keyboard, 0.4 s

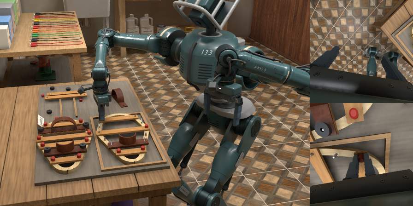R -237 799 1635, -1 100 -1, -33 0 95, 15. L 222 581 1200, 0 100 0, -69 0 72, 110. Base. Camera 855, 0 41 91, 100 0 0

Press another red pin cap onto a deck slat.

R> z15
